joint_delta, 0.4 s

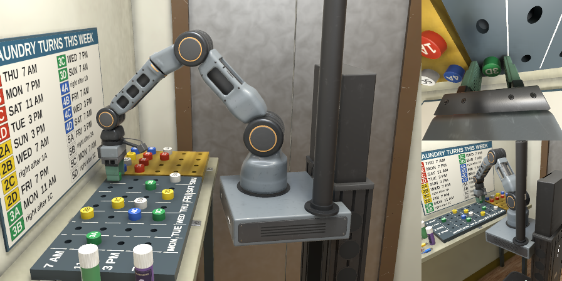R joints 17 33 101 0 46 -6, 510 -138 42, 0 0 -100, 19 98 0, 45. Torso joints 540. Base. Camera 328 1158 540, -9 -95 -29, -99 10 -2

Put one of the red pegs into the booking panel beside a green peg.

R518455507500537482500
